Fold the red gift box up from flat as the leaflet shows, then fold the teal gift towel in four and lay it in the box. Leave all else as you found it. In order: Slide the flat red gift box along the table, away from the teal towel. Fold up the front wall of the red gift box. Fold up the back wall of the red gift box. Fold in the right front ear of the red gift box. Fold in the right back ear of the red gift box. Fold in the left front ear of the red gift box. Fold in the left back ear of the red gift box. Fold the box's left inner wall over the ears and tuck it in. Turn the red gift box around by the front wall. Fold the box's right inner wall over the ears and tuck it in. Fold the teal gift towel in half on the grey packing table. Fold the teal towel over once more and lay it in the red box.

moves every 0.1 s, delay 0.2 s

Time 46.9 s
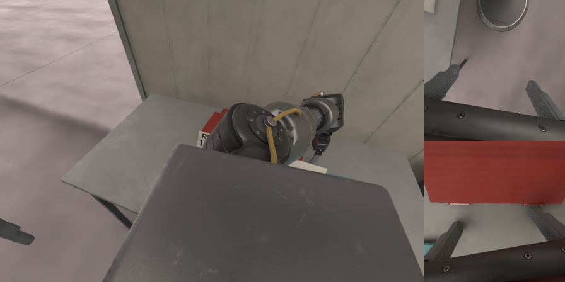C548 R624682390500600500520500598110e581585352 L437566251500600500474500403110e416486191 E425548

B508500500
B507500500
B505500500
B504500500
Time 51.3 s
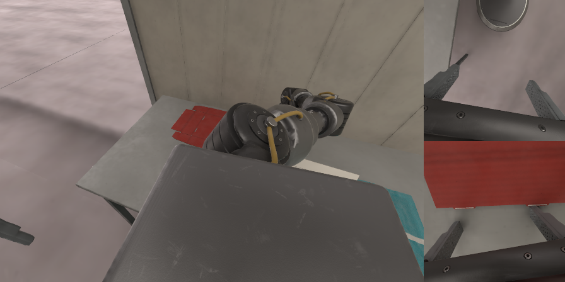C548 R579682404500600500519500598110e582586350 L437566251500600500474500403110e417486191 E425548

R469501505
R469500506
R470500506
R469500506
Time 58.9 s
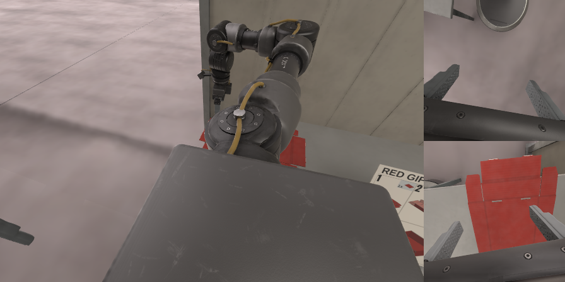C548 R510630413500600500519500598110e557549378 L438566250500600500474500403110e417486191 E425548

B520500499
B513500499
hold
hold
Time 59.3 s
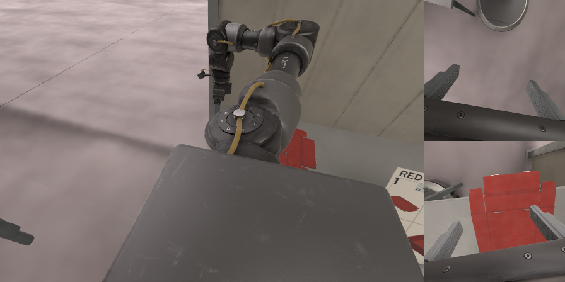C548 R511630413500600500519500598110e557549378 L438566250500600500474500403110e417486191 E425548

hold
hold
hold
hold
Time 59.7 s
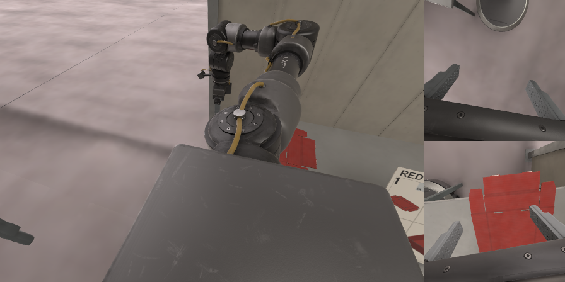C548 R510629413500600500519500598110e556549378 L437566251500600500474500403110e416486191 E425548

hold
hold
hold
L493505496500492500500
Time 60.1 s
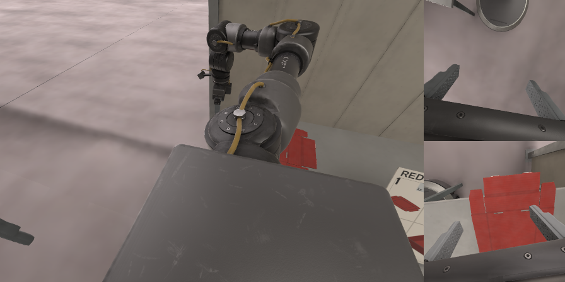C548 R510630413500600500519500598110e557549378 L438566250500600500474500403110e417486191 E425548

L486511492500484500500
L480515489500479500500
L480515489500479500500
L480514489500478500500e489508489
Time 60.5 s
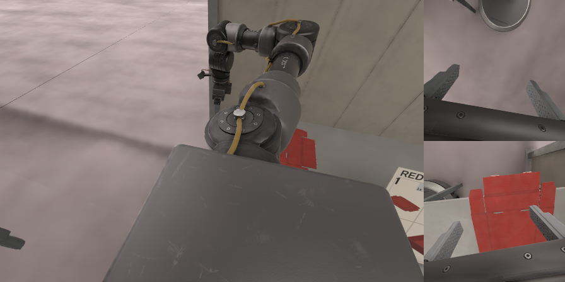C548 R510630413500600500519500598110e556549378 L433570248500600500490500400110e413489189 E425548

L481514490500478500500e495502488
L482514490500479500500e495502488
L482514490500479500500
L481515489500479500500
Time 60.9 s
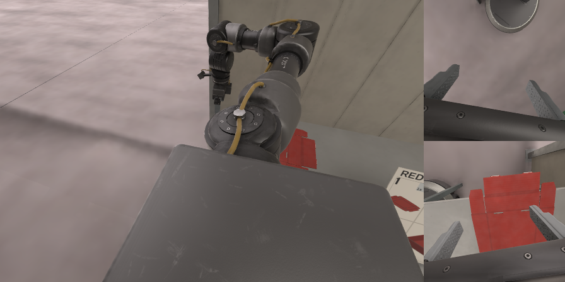C548 R510630413500600500519500598110e556549378 L426575244500600500519500402110e410491185 E425548

L480515489500479500500
L480515489500479501500
L481514490500478501500
L482514490500478501500
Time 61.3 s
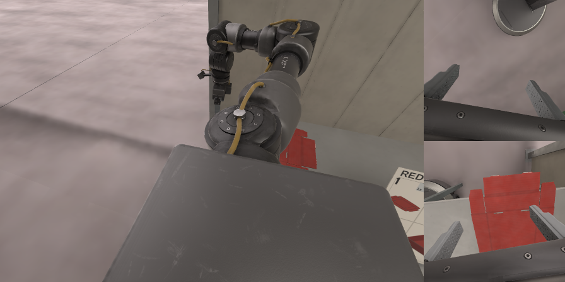C548 R510630413500600500519500598110e557549378 L419581241500600500545500411110e406496181 E425548

L481514490500479500500
L481514489500479500500
L480515489500479500500
L481514489500479500500
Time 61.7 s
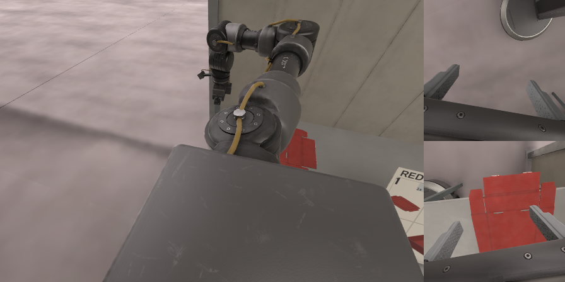C548 R510630413500600500519500598110e556549378 L411586237500600500569500427110e401501177 E425548

L481514490500478500500
L481514490500478500500
L481515490500479500500e493510490
L481515489500479501500e496506491
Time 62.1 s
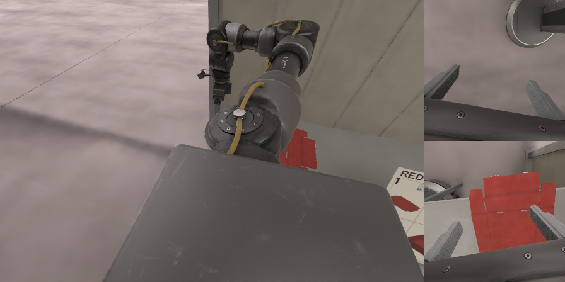C548 R510630413500600500519500598110e557549378 L405591233500600500585500447110e398505174 E425548

L482514490500479501500e499501492
L484514491500479501500e499502493
L487514492500479500500
L489514493500478500500
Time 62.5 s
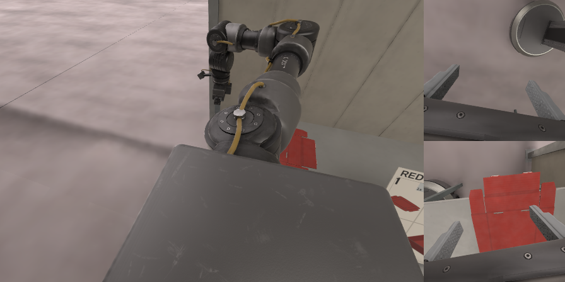C548 R510629413500600500519500598110e557549378 L397597229500600500597500476110e396508171 E425548

L489514493500478500500
L489514493500479500500
L490514492500479500500
L490514492500479500500
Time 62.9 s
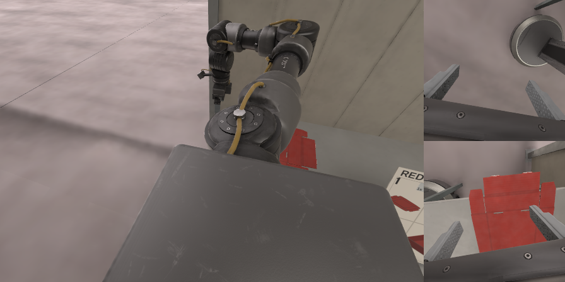C548 R510629413500600500519500598110e557549378 L393602227500600500600500501110e395511169 E425548

L490514493500479500500
L490514493500479500500
L489514493500478501500
L489514492500478501500
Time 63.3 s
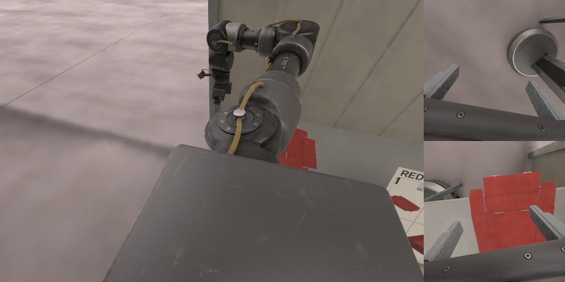C548 R510629413500600500519500598110e557549378 L389608224500600500595500532110e392517166 E425548

L489514492500478500500e496510495
L490514493500479500500
L490514493500479500500
L490515493500479500500
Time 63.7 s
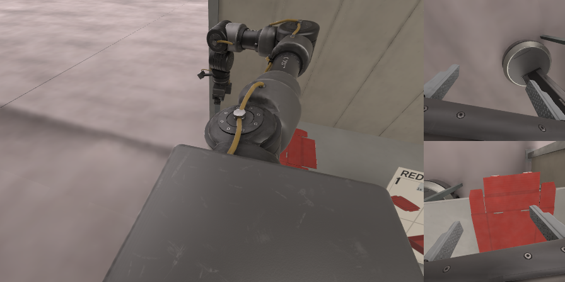C548 R510629413500600500519500598110e557549378 L385614221500600500582500558110e390522165 E425548

L489515492500478500500
L489514492500478500500
L490514493500479501500
L490514493500479501500
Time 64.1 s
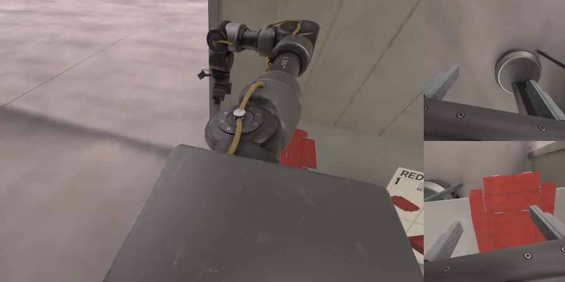C548 R510630413500600500519500598110e557549378 L381619218500600500562500579110e388527162 E425548

L490514493500479500500
L489514493500478500500
L490513493500480500500
L494509495500487500500
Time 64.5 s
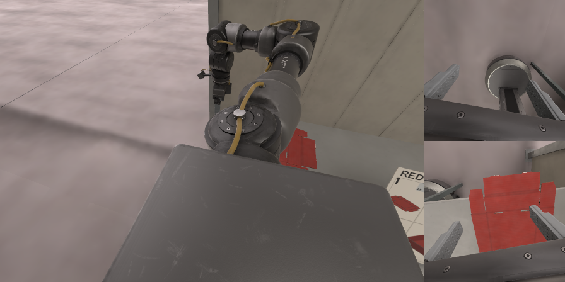C548 R510630413500600500519500598110e557549378 L377625216500600500537500593110e387532160 E425548

hold
L500500500
hold
hold
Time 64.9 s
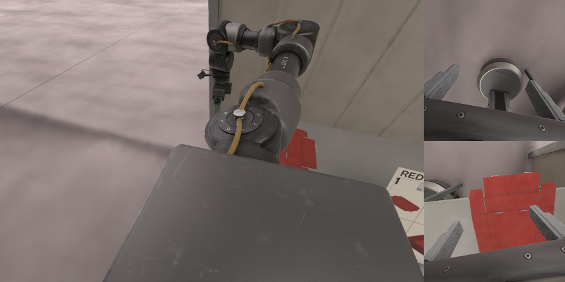C548 R510630413500600500519500598110e557549378 L375627214500600500526500596110e387534160 E425548

R499500499
R494501498500498500500
R486504496499494501500
R474507494498489502500
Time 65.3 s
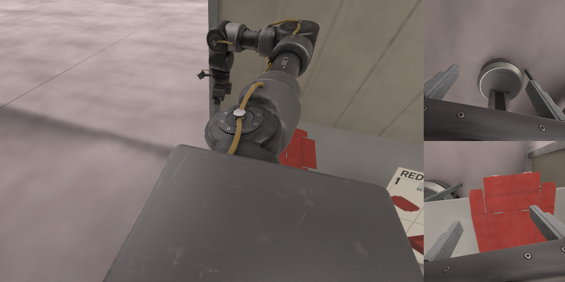C548 R510630413500600500519500598110e556549378 L375627214500600500527500596110e387534160 E425548

R463510490498484502500
R451511486497479503500e470511514
R442512480497474504500e464513514
R433511475497470505500
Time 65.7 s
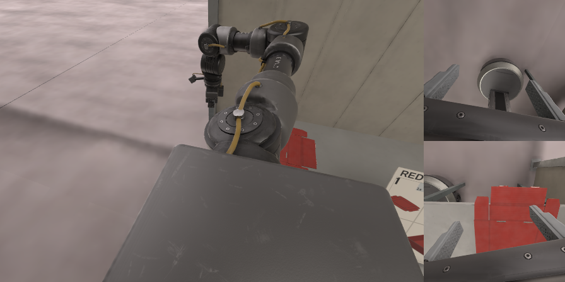C548 R500633411498600498504502600110e551550380 L375627214500600500527500596110e386534160 E425548

R427511469497466505500
R422509462497462505500
R418507455498459506500e437507510
R417504448499456507500e433502506 Le500500500
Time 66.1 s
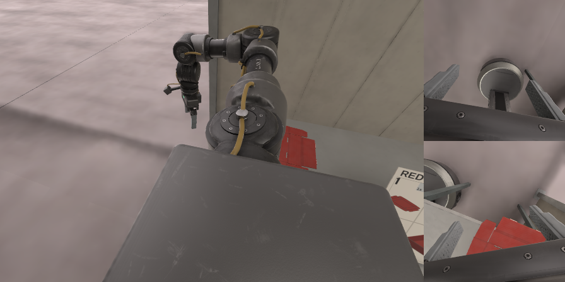C548 R470637399494599491457506590110e529555387 L375627214500600500527500596110e386534160 E425548

R419500443499455507500e430498500
R423496437500453507500e427494496
R428493432501451507500e425491490 Le500500500
R434491429502451507500e427488484
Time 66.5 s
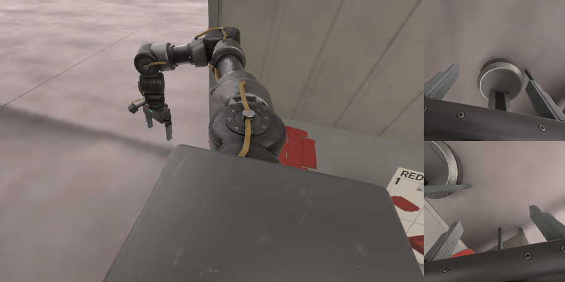C548 R443638381493599486418502557110e510556388 L375627214500600500527500596110e387534160 E425548

R441490428503451506500e427484478 Le501498500
R449488428503452505500e431480474
R458488431504453505500e436477468
R465488433504454504500e441476465
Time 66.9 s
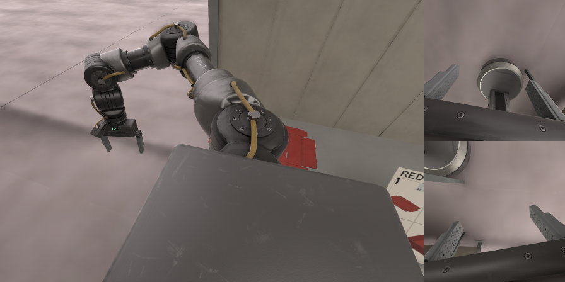C548 R418635354495599485400494495110e481551383 L375627214500600500527500596110e387534160 E425548

R473489438505457504500e447476462
R479489443506460503500e453476461
R484491449506463502500e460478462
R488492455506466502500e465478461
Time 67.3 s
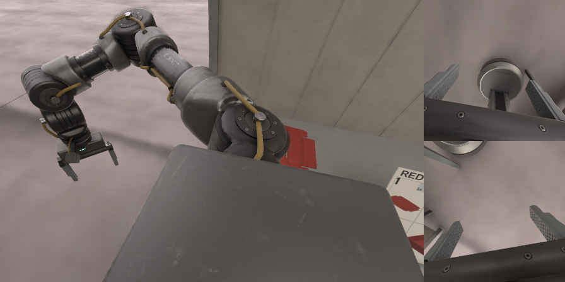C548 R405631330498599488421491439110e458543370 L375627215500600500527500596110e387533160 E425548

R492494462505471501500e472481465 L500500500
R495495469505475500500e477483468
R497496475504479500500e482486473
R498497481503484500500e487488478
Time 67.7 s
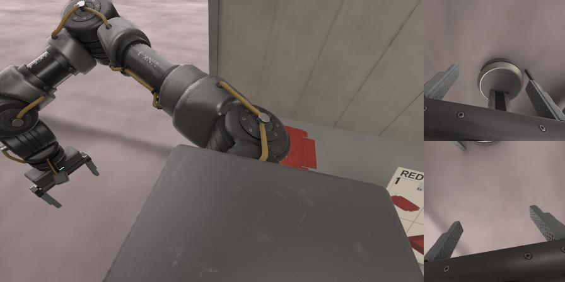C548 R401628312500600497457497410110e442533352 L375627215500600500527500596110e387533160 E425548

R499498488502489500500e493492487
R500499494501494500500e496496492
hold
hold
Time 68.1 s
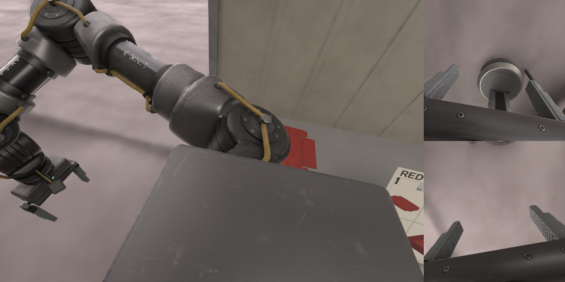C548 R400627307500600500473500404110e438530347 L375627215500600500527500596110e387534160 E425548

R500500500
hold
hold
B500500496
B500500490
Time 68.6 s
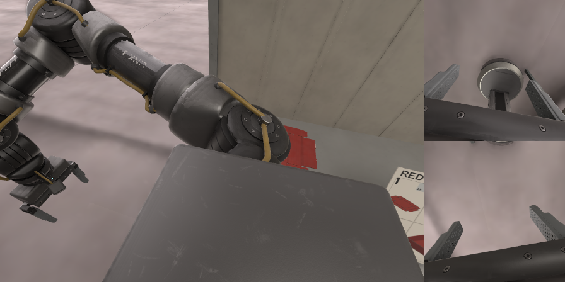C548 R400627306500600500474500403110e438529346 L375627215500600500527500596110e387533160 E425548

B500500482
B500500475
R501500502 B500500468
L500500502 B500500462
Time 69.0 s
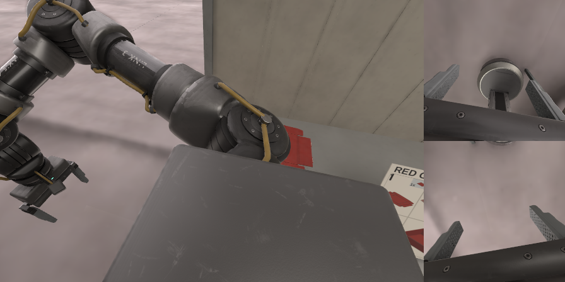C548 R400627306500600500474500403110e438529346 L375627215500600500527500596110e387534160 E425548

B500500456
B500500450
R501500501 B500500444
L501499501 B500500438
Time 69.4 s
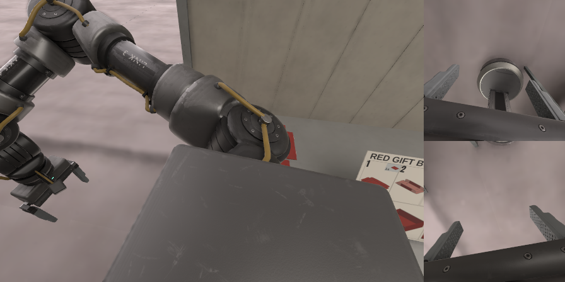C548 R400627307500600500474500403110e438529346 L375627215500600500527500596110e387534160 E425548

B500500433
B500500429
B500500425
B500500421
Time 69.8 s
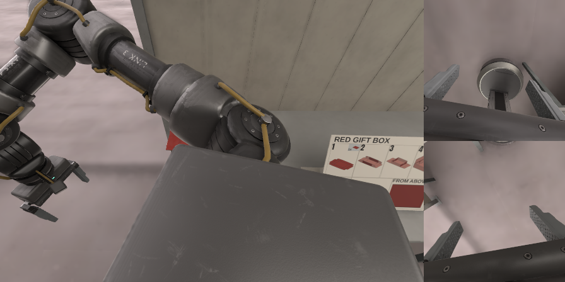C548 R400627307500600500474500404110e438529346 L375627215500600500527500596110e387533160 E425548

R501499500 L500500500 B500500417
B500500416
B500500414
R501500500 B500500412
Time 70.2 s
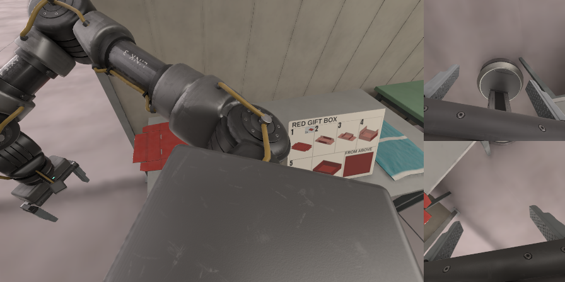C548 R400627307500600500474500404110e438529346 L375627215500600500527500596110e387534161 E425548

B500500411
B500500412
B500500411
B500500411
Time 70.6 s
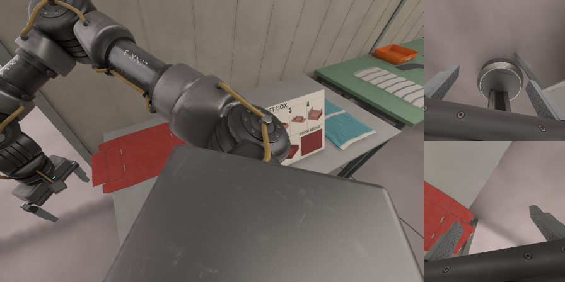C548 R400627307500600500474500404110e438529346 L375627215500600500527500596110e387534160 E425548

B500500412
B500500415
B500500417
B500500421
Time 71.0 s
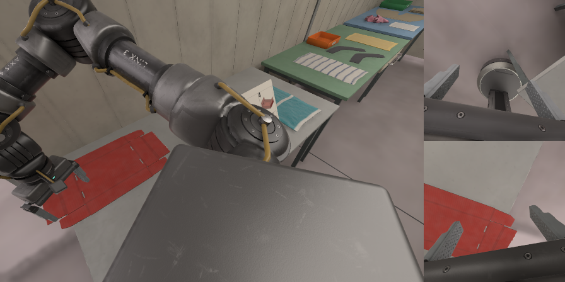C548 R400627307500600500474500404110e438529346 L375627215500600500527500596110e387534160 E425548

B500500425
B500500428
B500500432
B500500437
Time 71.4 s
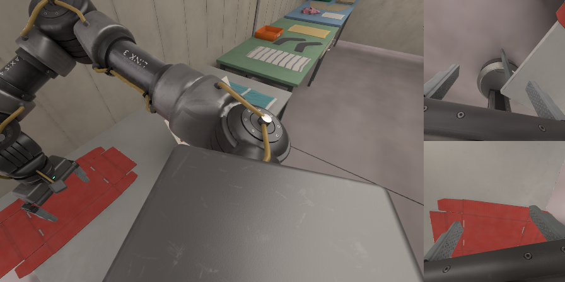C548 R400627307500600500474500403110e438529346 L375627215500600500527500596110e387534160 E425548

B500500442
R500499499 B500500448
B500500454
B500500461
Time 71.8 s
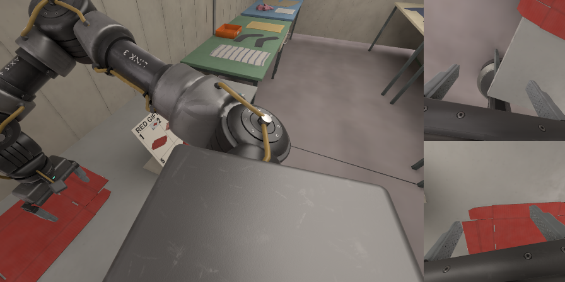C548 R400627307500600500474500403110e436529345 L375627215500600500527500596110e388534158 E425548

R499500499 L500500498 B500500467
R499500499 B500500474
B500500480
B500500487
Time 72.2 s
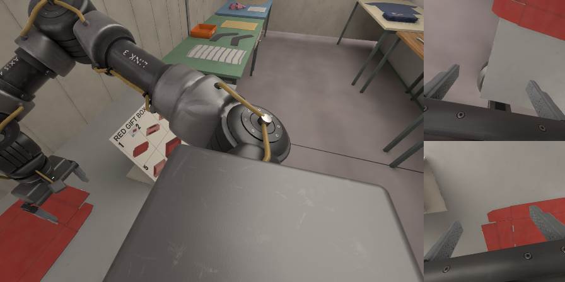C548 R400627307500600500474500403110e437529345 L375627215500600500527500596110e387534159 E425548

R500500498 L501500498
hold
hold
hold
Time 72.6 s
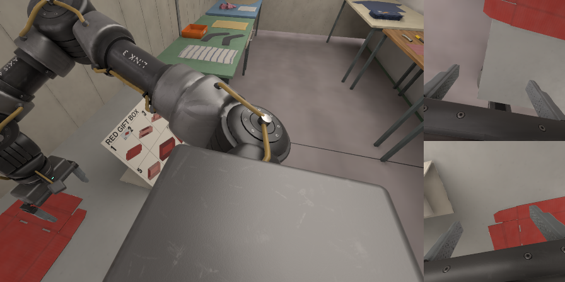C548 R400627306500600500474500403110e438529345 L375627214500600500527500596110e387534160 E425548

hold
L500499501
hold
hold
